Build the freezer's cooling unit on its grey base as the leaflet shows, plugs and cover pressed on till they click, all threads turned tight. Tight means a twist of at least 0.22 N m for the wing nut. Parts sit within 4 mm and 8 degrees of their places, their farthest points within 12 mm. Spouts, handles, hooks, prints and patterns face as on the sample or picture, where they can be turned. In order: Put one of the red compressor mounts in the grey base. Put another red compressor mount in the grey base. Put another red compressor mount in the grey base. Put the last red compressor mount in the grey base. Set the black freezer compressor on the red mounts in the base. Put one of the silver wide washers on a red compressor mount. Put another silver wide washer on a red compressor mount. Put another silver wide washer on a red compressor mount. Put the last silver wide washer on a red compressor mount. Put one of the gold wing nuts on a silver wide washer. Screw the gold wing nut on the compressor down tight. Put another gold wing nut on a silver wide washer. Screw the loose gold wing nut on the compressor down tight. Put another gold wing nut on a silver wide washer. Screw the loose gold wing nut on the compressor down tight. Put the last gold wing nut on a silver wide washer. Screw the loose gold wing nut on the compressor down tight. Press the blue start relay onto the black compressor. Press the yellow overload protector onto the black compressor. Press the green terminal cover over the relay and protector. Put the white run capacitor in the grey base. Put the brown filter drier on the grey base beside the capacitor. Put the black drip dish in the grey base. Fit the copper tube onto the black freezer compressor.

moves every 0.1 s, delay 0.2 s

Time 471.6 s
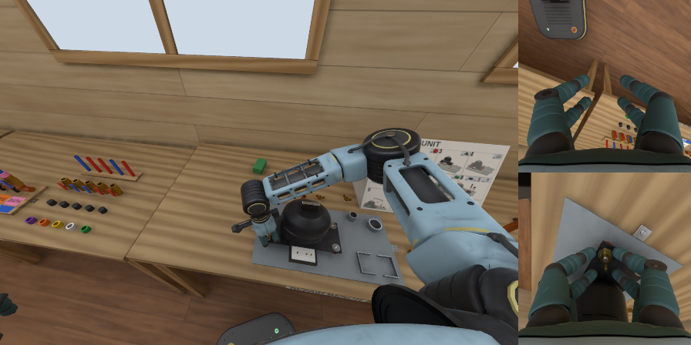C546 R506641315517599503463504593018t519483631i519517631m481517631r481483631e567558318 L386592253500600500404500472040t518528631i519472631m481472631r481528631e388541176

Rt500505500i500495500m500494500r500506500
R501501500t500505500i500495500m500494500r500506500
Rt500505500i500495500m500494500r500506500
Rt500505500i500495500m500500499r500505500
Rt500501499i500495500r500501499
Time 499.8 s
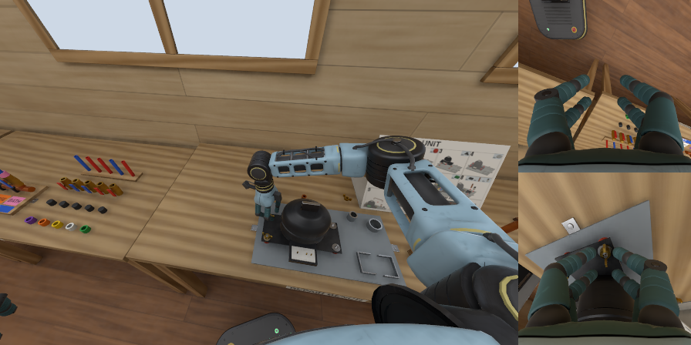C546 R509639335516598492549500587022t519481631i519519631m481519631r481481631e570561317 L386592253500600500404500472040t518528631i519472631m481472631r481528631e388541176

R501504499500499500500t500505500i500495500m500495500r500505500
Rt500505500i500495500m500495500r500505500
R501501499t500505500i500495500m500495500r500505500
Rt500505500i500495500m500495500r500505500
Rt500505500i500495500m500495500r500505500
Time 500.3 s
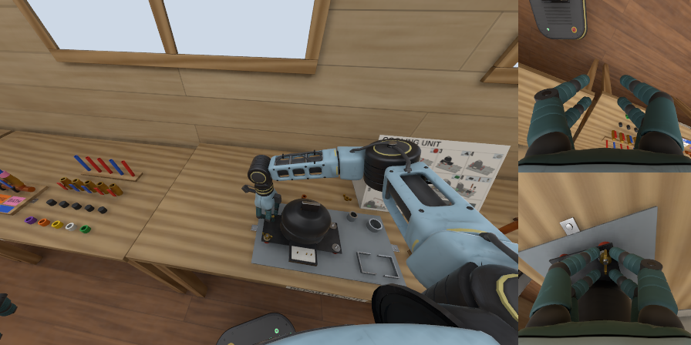C546 R509642334516598492544500590011t519487631i519513631m481514631r481486631e570562317 L386592253500600500404500472040t518528631i519472631m481472631r481528631e388541176

Rt500505500i500499500m500499500r500505500
Rt500504500r500505500
Rt500505498i500490496m500491496r500507497
R501500500500501500500t500513492i500475487m500475487r500520488
R501500500501506500500t500521485i500464475m500464475r500531477
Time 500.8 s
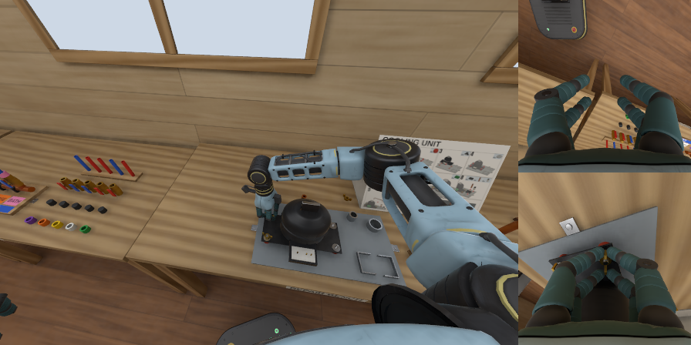C546 R509642334516598492543500590001t519493632i519511632m481511632r481493632e569562317 L386592253500600500404500472040t518528631i519472631m481472631r481528631e388541176

R500500500502512500500t500523485i500464473m500464474r500533475
R500499499503517499500i500465474
R500499499503519499500i500466475r500532476
R500499499503519499500
R500499499503519499500
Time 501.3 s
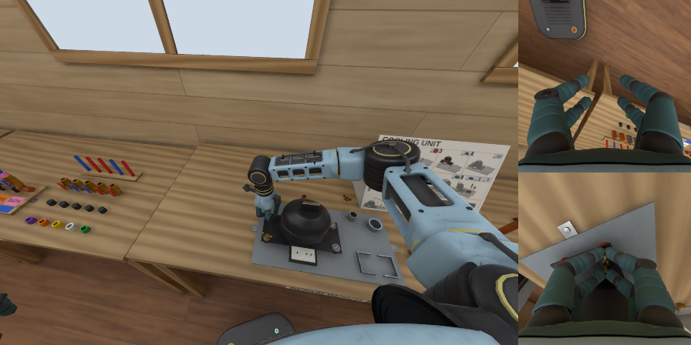C546 R509642334515598492553499585000t518494630i519507631m481508631r481495630e569563317 L386592253500600500404500472040t518528631i519472631m481472631r481528631e388541176

R500499499503519498500e499499500
R501499500503519498500
R501499500504519498500
R501499500504519499500
R501499500504519499500
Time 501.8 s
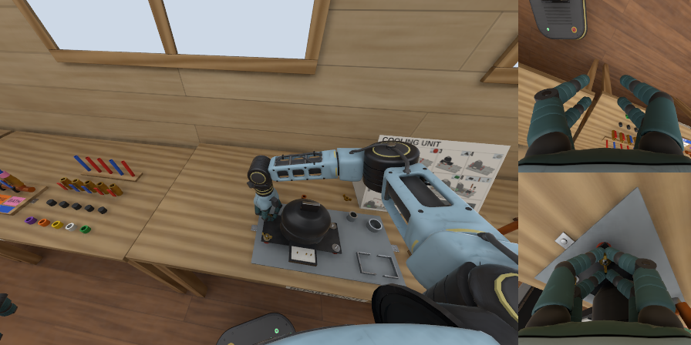C546 R509643334516598491576494565000t518494630i519507631m481508631r481495630e569564317 L386592252500600500404500472040t518528631i519472631m481472631r481528631e388541176

R501499500503519499500
R501499500503520498500
R501499499504519498500r500530478e498498501
R501499499503516499500
R501499499503511500500
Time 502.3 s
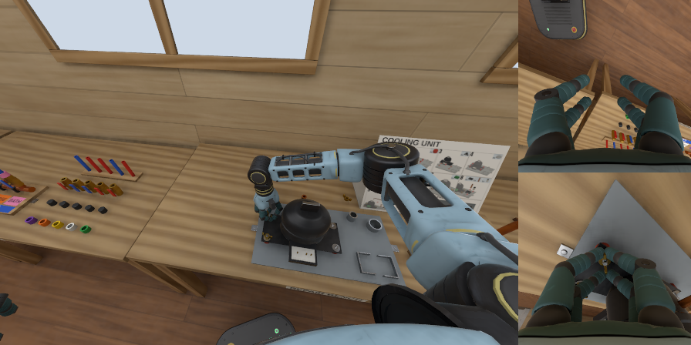C546 R509643335515598491589490544000t518493630i519507630m481509631r481496630e570564317 L386592253500600500404500472040t518528631i519472631m481472631r481528631e388541176

R501499500502509500500
R501499500502507499500
R501499500502507499500
R501499499502507499500i500468476m500463473r500528479
R501499499502508500500
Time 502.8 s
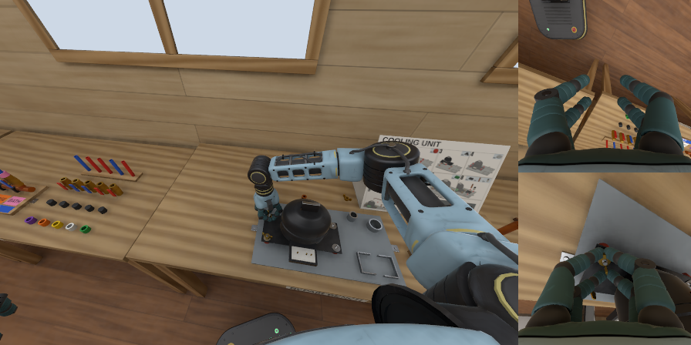C546 R509643334516598491595487527000t518493630i519506630m481509631r481496629e569564317 L386592252500600500404500472040t518528631i519472631m481472631r481528631e388541176

R501499500502508500500
R501499500502508500500
R501499499502507499500r500527481
R501499499502507499500
R501499499502507499500
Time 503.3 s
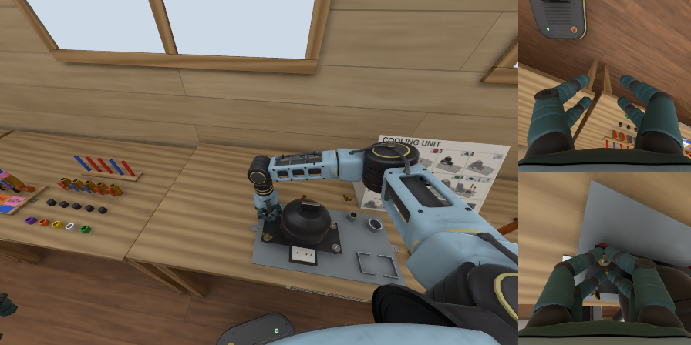C546 R509643334515598491597487519000t518492630i519506630m481510631r481497629e570564316 L386592252500600500404500472040t518528631i519472631m481472631r481528631e388541176

R502499499503508500500
R502499499503508500500
R502499499503508500500
R501499500502508499500
R501499500502507499500
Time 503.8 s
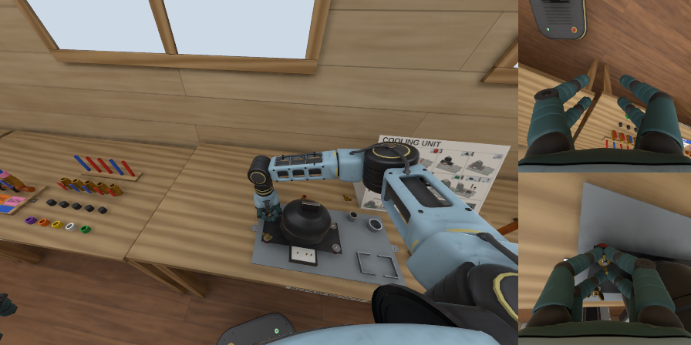C546 R509643334515598491599485509000t518492631i519506630m481510631r481497629e570564316 L386592252500600500404500472040t518528631i519472631m481472631r481528631e388541176

R501499500502507499500
Rt501525484i500469477m500462472r500526482
R502499499502504500500
hold
hold
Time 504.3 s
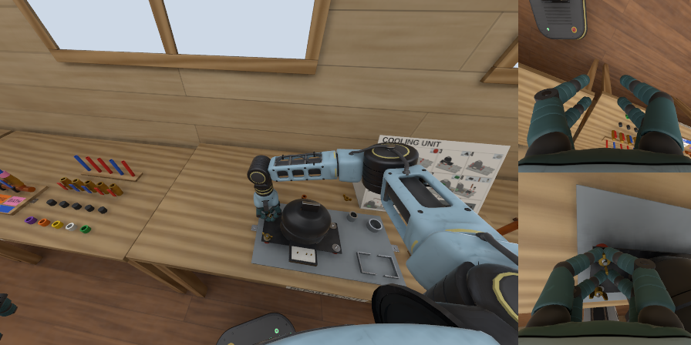C546 R509643334516598491599484502000t518492631i519506630m481510631r481497629e570564316 L386592252500600500404500472040t518528631i519472631m481472631r481528631e388541176

hold
R501498500t500514494i500483491m500479489r500514493
R501497500t500499500i500499500m500501500r500501500
Rt500498500i500502500m500502500r500498500
R502496499501500500500t500500499i500500499m500500499r500500499
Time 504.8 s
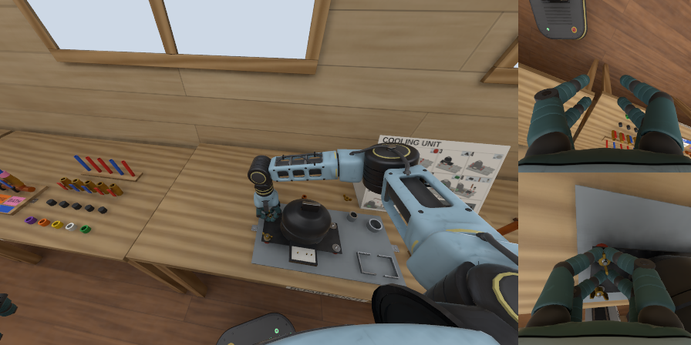C546 R509643334515598491599485500000t519492630i519506630m481510631r481497629e570564316 L386592252500600500404500472040t518528631i519472631m481472631r481528631e388541176

R501491500501497500500t500499499i500501499m500501499r500499499
R500485500501491500500t500497499i500503499m500503499r500497499
R498482502501479501500t500491500i500512500m500508500r500488501e499488502
R496483503500467501500t500492500m500506500e498488502
R495486504500458502500t500495501i500508501e498488502
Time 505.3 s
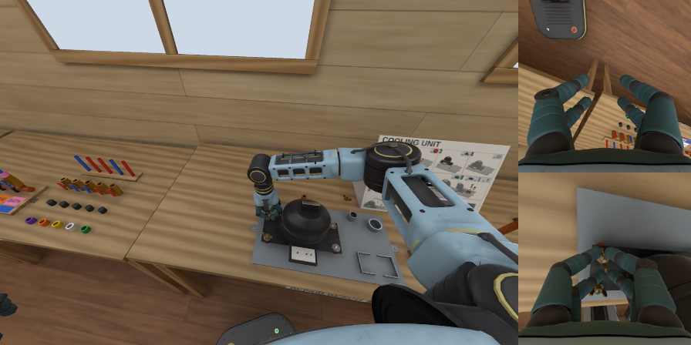C546 R509640335516598493599484503004t519488630i519508630m481513631r481494629e570563317 L386592252500600500404500472040t518528631i519472631m481472631r481528631e388541176

R494487504500454502500r500495501
R494487505500453502500
R495487505500454501500
R495487505499454501500
R495487505499454502500e503490500
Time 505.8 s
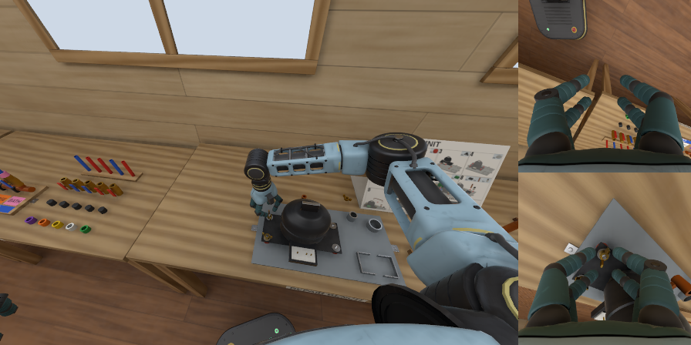C546 R506634337515599502581486557022t519480631i519519631m481519631r481482631e570559317 L386592253500600500404500472040t518528631i519472631m481472631r481528631e388541176

R495487505499453502500
R495487505499453501500
R495487505499453501500
R495487505498454501500
R495487505498454501500e502493500
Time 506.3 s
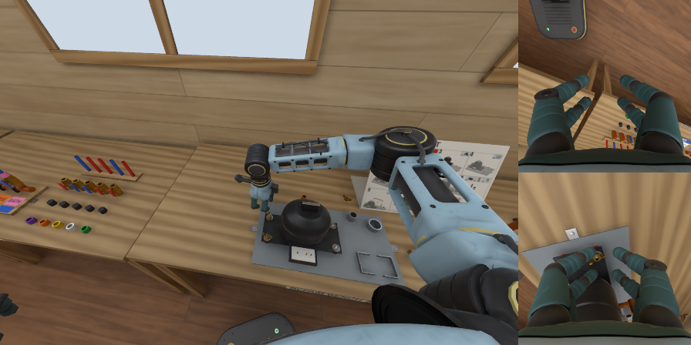C546 R503628339509599510527488596022t519481631i519519631m481519631r481481631e571555317 L386592253500600500404500472040t518528631i519472631m481472631r481528631e388541176

R495487505498454500500e502492500
R495487506498454500500e501493500
R495487506498453500500e499495500
R494487506498453500500e499494500
R494487505498453500500
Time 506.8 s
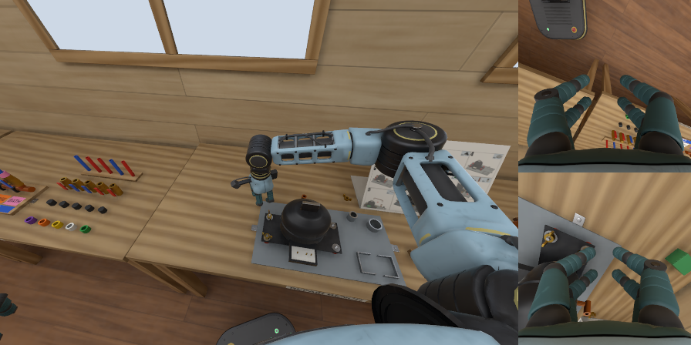C546 R501623342501599510460491591022t519481631i519519631m481519631r481481631e573552317 L386592253500600500404500472040t518528631i519472631m481472631r481528631e388541176

R494487505498454499500
R495487505498454499500
R495487506499453498500
R494487505499453498500
R494487506499453498500e490496502
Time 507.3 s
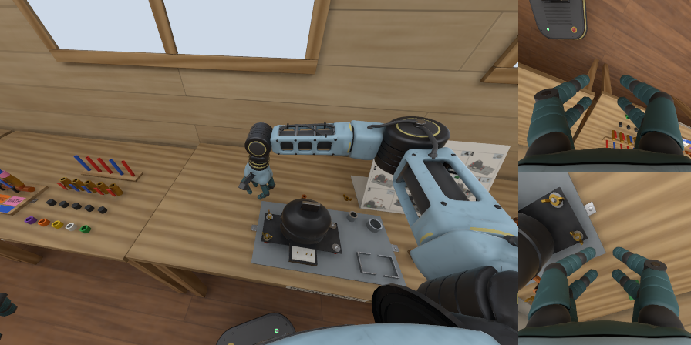C546 R498617344496600506411494546022t519481631i519519631m481519631r481481631e572550317 L386592253500600500404500472040t518528631i519472631m481472631r481528631e388541176

R494487505499453498500e489494502
R494487506499453498500e488494502
R494487505499453498500e487495502
R494487505500454498500
R494487505500454498500
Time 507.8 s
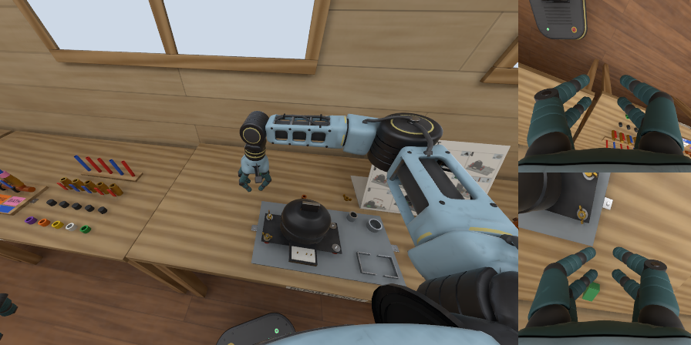C546 R494612347497600501404497471022t519481631i519519631m481519631r481481631e567548318 L386592253500600500404500472040t518528631i519472631m481472631r481528631e388541176

R495488505501455498500
R495489505501458498500
R497491503501467499500
R498493502501477499500
R500496501500487500500
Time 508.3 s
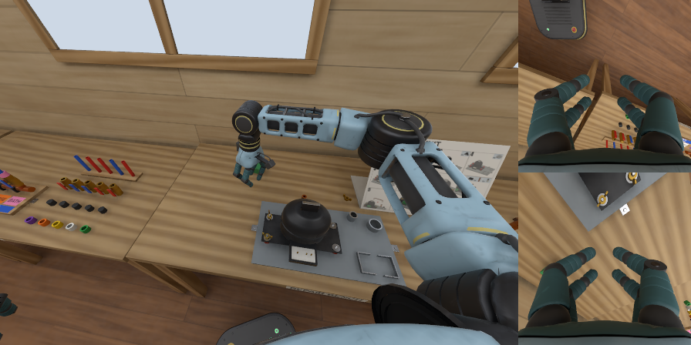C546 R492606350500600500442500419022t519481631i519519631m481519631r481481631e562547319 L386592252500600500404500472040t518528631i519472631m481472631r481528631e388541176

hold
hold
hold
hold
B500498500
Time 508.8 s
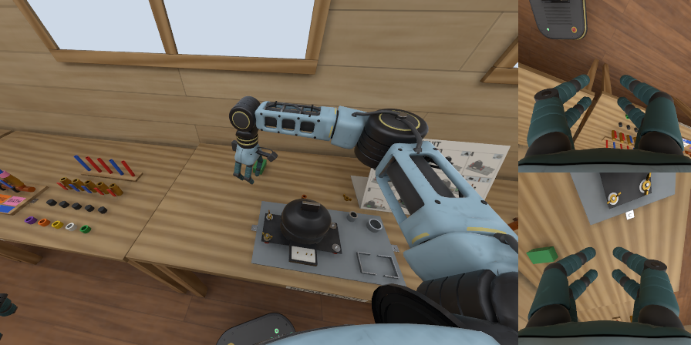C546 R491605350500600500455500411022t519481631i519519631m481519631r481481631e561547319 L386592252500600500404500472040t518528631i519472631m481472631r481528631e388541176

B498491500
B496482500
B494472500
B493462500
B492454500
B490447500
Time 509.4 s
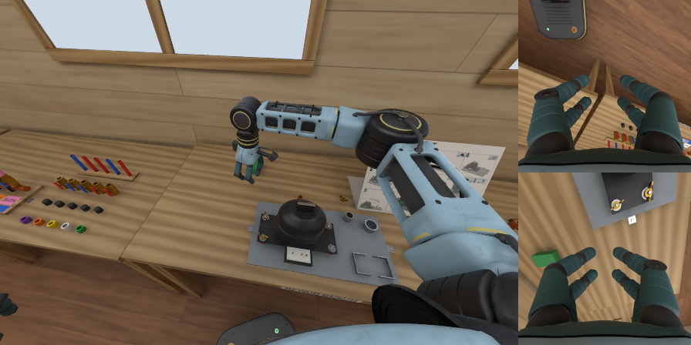C546 R492605350500600500455500411022t519481631i519519631m481519631r481481631e564547319 L387592253500600500404500471040t518528631i519472631m481472631r481528631e390541176

B489441500
B487436500
B487432500
B486430500
B487429500
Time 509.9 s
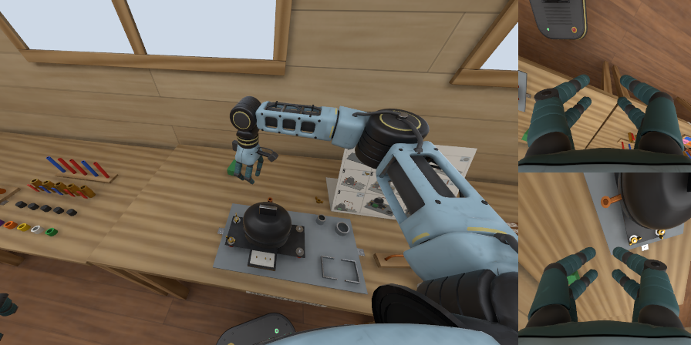C546 R492605350500600500455500411022t519481631i519519631m481519631r481481631e562547319 L387592252500600500404500472040t518528631i519472631m481472631r481528631e389541176

B487430500
B487432500
B488436500
B489441500
B490447500
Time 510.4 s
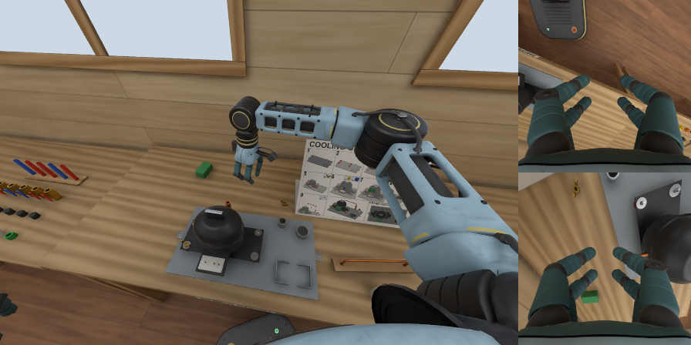C546 R491605350500600500455500411022t519481631i519519631m481519631r481481631e561547319 L386592252500600500404500472040t518528631i519472631m481472631r481528631e387541176

B491455500
B493463500
B494472500
B496481500
B498491500
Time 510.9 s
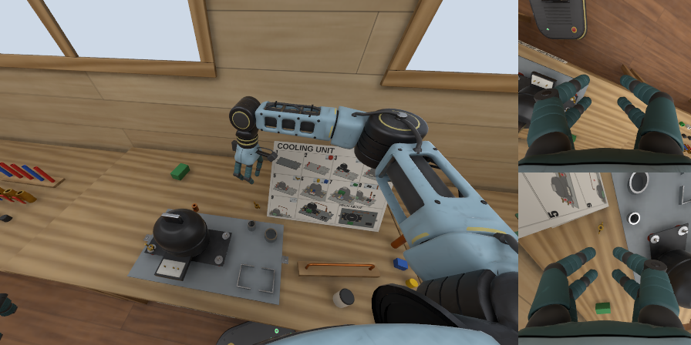C546 R491605350499600500455500411022t519481631i519519631m481519631r481481631e561547319 L386591253500600500404500472040t518528631i519472631m481472631r481528631e388541176

hold
hold
hold
hold
hold
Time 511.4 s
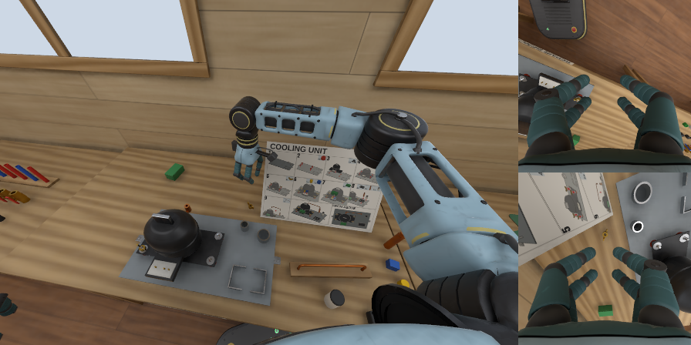C546 R491605350500600500455500411022t519481631i519519631m481519631r481481631e562547319 L386592253500600500404500472040t518528631i519472631m481472631r481528631e388541176

R503506499
R502514499
R501529499
R501542499
R501552499
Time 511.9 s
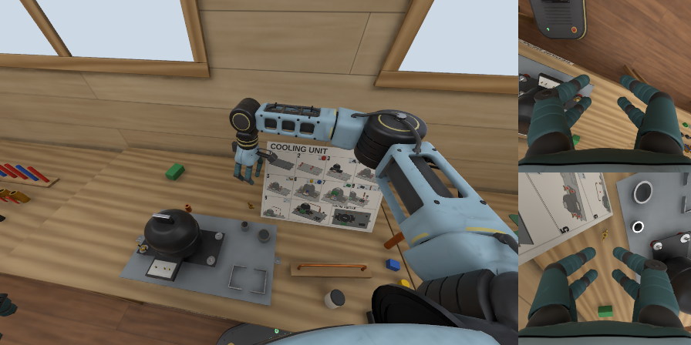C546 R491607350500600500455500411022t519481631i519519631m481519631r481481631e561548319 L386592252500600500404500472040t518528631i519472631m481472631r481528631e388541176

R501554499
R501549499e494521499
R501540498500499500500e494514499
R502528498e496510499
R502518498
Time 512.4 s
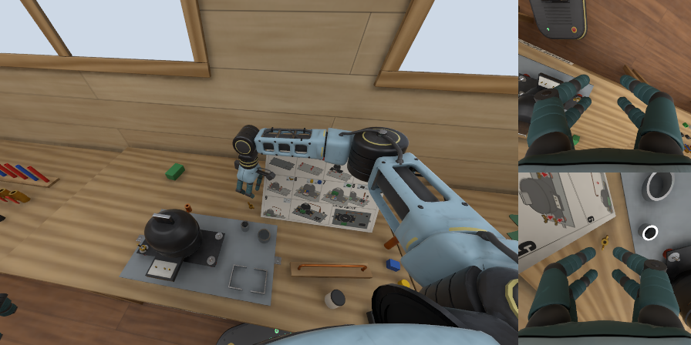C546 R491627350500600500455500411022t519481631i519519631m481519631r481481631e560558319 L386592252500600500404500472040t518528631i519472631m481472631r481528631e388541176

R501509499
R501504500
hold
hold
hold
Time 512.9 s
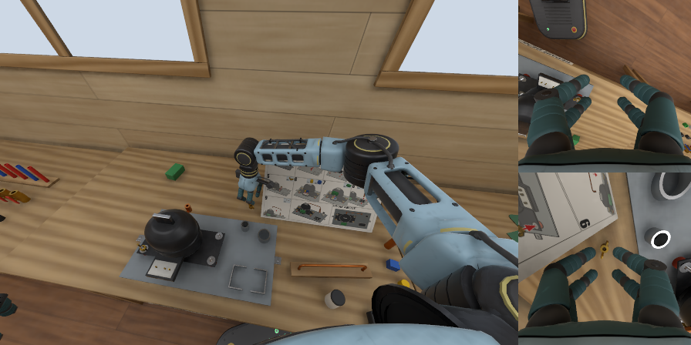C546 R491635350500600500456500410022t519481631i519519631m481519631r481481631e558561319 L386592252500600500404500472040t518528631i519472631m481472631r481528631e388541176

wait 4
R501508499500505501500
R501518499500510501500
R501527499500512500500
R501529500500511500500
R501526500500508500500
R501520500t500505500i500495500m500496500r500505500
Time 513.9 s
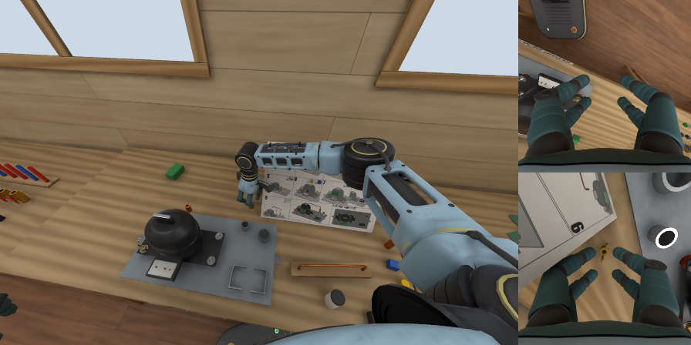C546 R491640350500600500448500414022t519481631i519519631m481519631r481481631e558563318 L386592252500600500404500472040t518528631i519472631m481472631r481528631e388541176

R501513499
R501507499t500505500i500495500m500496500r500505500
R501503499t500505500i500495500m500496500r500505500
Rt500505500i500495500m500496500r500505500
Rt500505500i500495500m500496500r500505500
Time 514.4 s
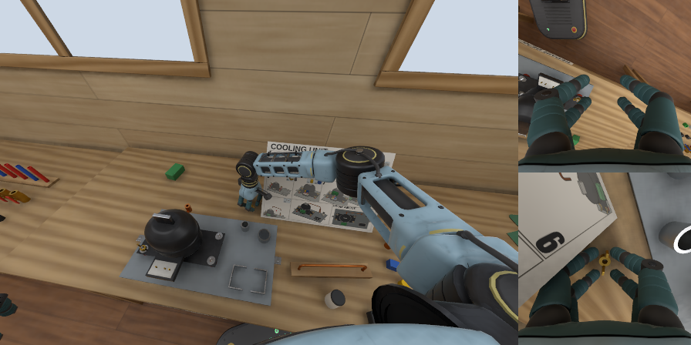C546 R491649350500600499442499418012t519486631i519514631m481515631r481486631e555568317 L386592252500600500404500472040t518528631i519472631m481472631r481528631e388541176

Rt500505500i500495500m500496500r500505500
Rt500505500i500495500m500496500r500505500
Rt500501500i500499500m500496500r500505500
Rt500502499i500497499m500499500r500502499
R501499499t500508496i500488494m500491496r500510495
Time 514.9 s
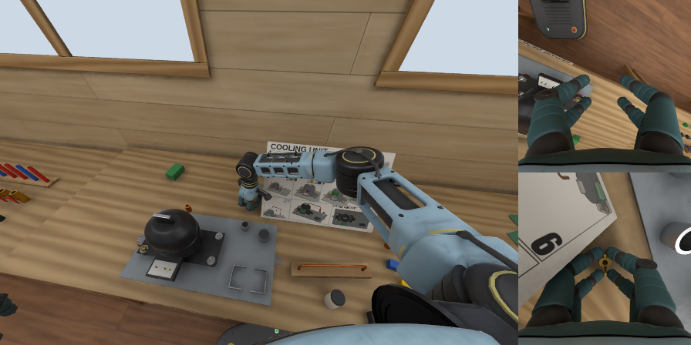C546 R491649350500600500443500418001t519492632i519509632m481510631r481492631e555568317 L386592252500600500404500472040t518528631i519472631m481472631r481528631e388541176

R501492499t500514493i500479489m500482490r500518490
R500482498501498500500t500516491i500475485m500477486r500522486
R493473489501489500500t500515492i500476486m500478487r500522487
R485470479500477500500m500479488e498483503
R476475468500465500500e489486503
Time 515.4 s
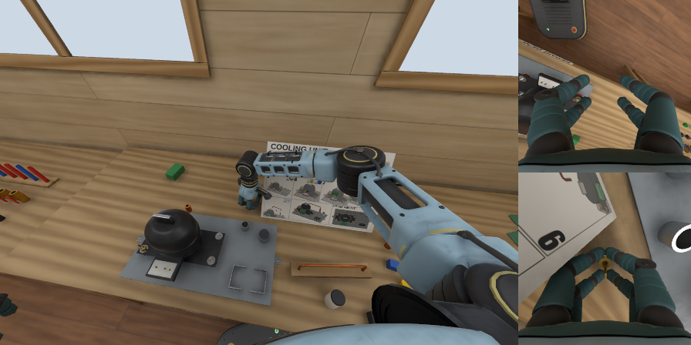C546 R491646350500600500444500417000t519494630i519508631m481508630r481494630e557566318 L386592252500600500404500472040t518528631i519472631m481472631r481528631e388541176

R471482461499458500500e484488502
R468488457499455500500e481495500
R468491456499453500500e478498499
R468492457500453500500e475498498
R469493457500453500500e473498497
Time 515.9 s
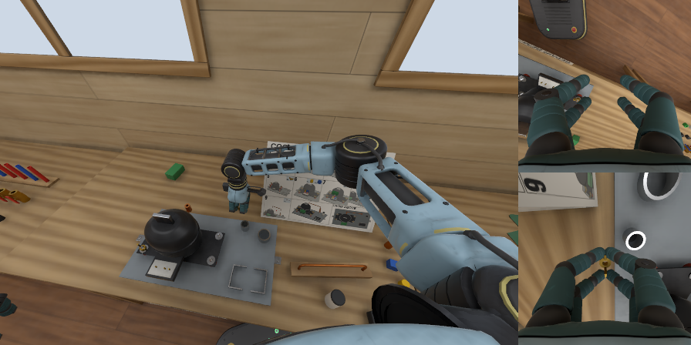C546 R481637338500600500487500401000t519494630i519508631m481508630r481494630e552561319 L386592252500600500404500472040t518528631i519472631m481472631r481528631e388541176

R469493458500455500500e472498496
R472496462499459500500e473499495
R481502473499471500500
R490507485500484501500
R498507494500494501500
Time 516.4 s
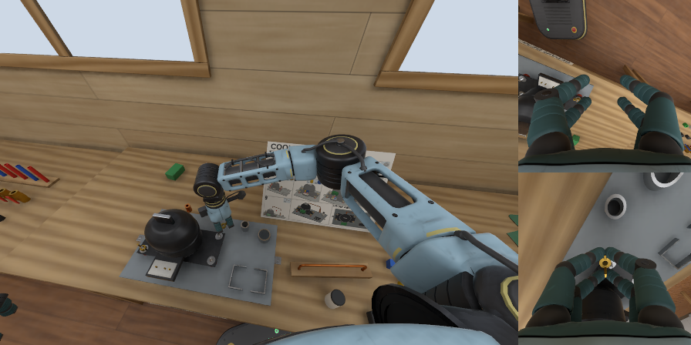C546 R466635318501600500557500418000t519494630i519508631m481508630r481494630e539560317 L387592253500600500404500472040t518528631i519472631m481472631r481528631e388541176

R501504498
hold
hold
hold
hold
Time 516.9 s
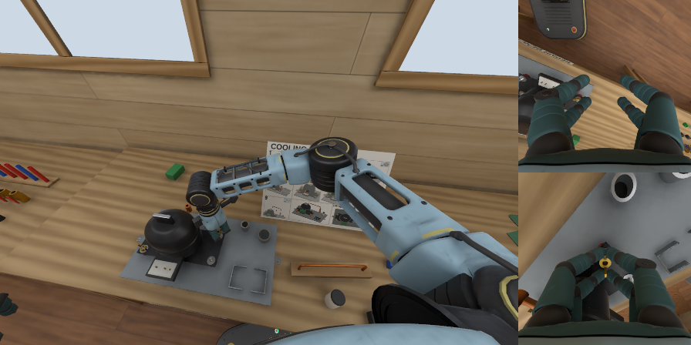C546 R464637316500600500564500423000t519494630i519508631m481508630r481494630e538562316 L387592253500600500404500472040t518528631i519472631m481472631r481528631e388541176

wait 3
R501500500
R501500501
R501501501
R502501501
R502501501
R502501500
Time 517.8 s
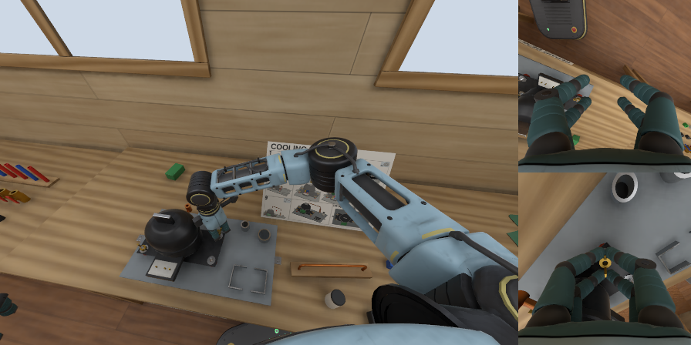C546 R464637316500600500564500423000t519494630i519508631m481508630r481494630e539562317 L387592253500600500404500472040t518528631i519472631m481472631r481528631e388541176

R501502499
hold
R500502499
R500501499
R500502498
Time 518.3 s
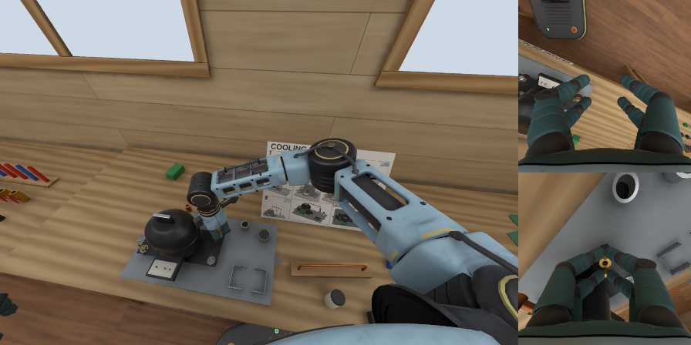C546 R464638317500600500564500423000t519494630i519508631m481508630r481494630e538562316 L387592253500600500404500472040t518528631i519472631m481472631r481528631e388541176

hold
R501502499
R501503499
R501503500
R501503500
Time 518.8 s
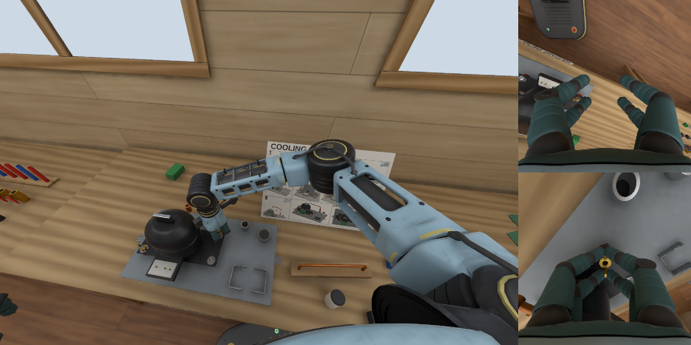C546 R464639316500600500564500423000t519494630i519508631m481508630r481494630e538563316 L387592253500600500404500472040t518528631i519472631m481472631r481528631e388541176

R501503500
R501504500
R501504500
R501504500
R501503500
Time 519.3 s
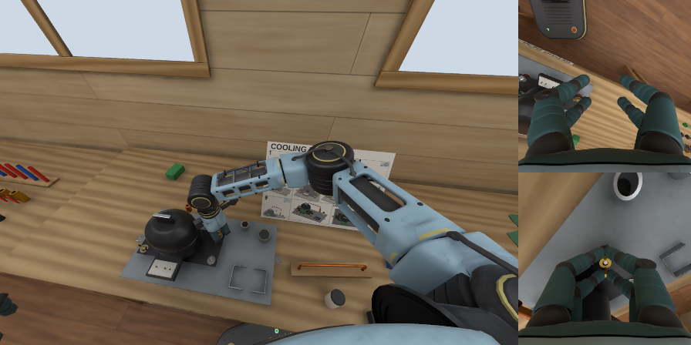C546 R464641316500600500564500423000t519494630i519508631m481509630r481494630e538564316 L387592253500600500404500472040t518528631i519472631m481472631r481528631e388541176

Rt500513494i500476486m500478488r500521488
hold
hold
R501501500500509500500
R502501500500519500500
R502502500500531500500
